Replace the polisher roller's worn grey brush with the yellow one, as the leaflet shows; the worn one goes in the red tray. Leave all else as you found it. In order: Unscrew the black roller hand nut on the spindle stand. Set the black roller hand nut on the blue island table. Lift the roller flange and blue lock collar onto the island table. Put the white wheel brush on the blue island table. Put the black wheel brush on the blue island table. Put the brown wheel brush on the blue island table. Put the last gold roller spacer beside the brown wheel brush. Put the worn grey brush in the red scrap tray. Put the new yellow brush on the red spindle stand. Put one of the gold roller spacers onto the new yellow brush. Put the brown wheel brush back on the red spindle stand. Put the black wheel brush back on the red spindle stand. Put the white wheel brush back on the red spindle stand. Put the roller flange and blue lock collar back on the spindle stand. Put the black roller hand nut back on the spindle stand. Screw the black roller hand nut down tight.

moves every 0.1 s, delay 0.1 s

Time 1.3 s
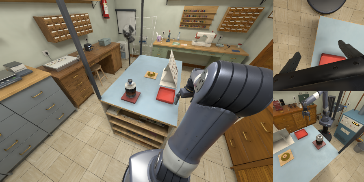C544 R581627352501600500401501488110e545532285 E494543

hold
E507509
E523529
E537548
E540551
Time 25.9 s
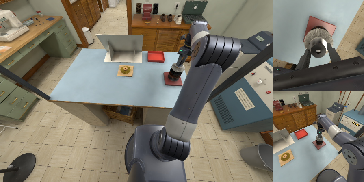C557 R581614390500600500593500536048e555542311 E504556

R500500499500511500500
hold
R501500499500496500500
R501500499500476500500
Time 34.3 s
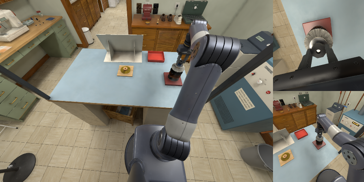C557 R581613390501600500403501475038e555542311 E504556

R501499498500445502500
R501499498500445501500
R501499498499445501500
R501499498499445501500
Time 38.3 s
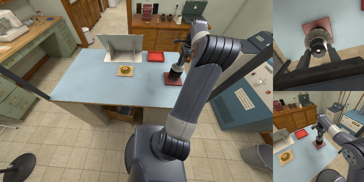C557 R581613390500600500515500599048e555543311 E504556

R500500499500555500500
R500499499500555500500
R500499499500555500500
R500499499499552500483
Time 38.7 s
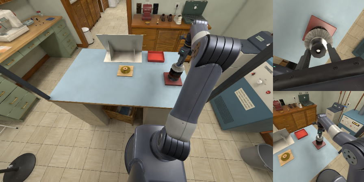C557 R581613390500600500589500545048e555542311 E504556

R500499499499532500500
hold
R501500499
R501500499501496500500
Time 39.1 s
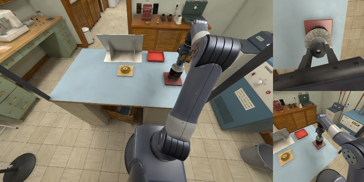C557 R581613390500600500598500519038e555543311 E504556

R501500499501476500500
R501500499501455500490
R501500499501447500500
R501500499501445500500
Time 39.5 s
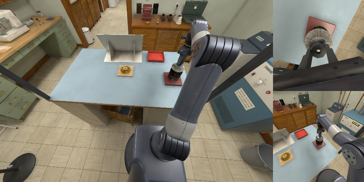C557 R581613390500600500574500568038e555543311 E504556

R501500499501444500500
R501500499501444500500
R501500499501444501500
R501500499501445501500
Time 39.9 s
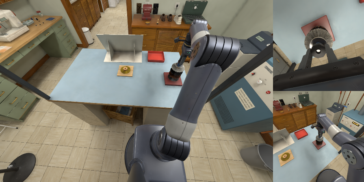C557 R582613390500600499498501600038e555543311 E504556

R501500499501445501500
R501500498501443501500
R501500498501443501500
R501500498501444502500
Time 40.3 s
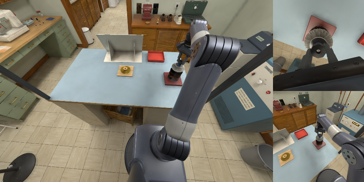C557 R582613390501600499431501572038e555543311 E504556

R501500498501444502500
R501500498500445501500
R501500498500445501500
R501500498500444501500
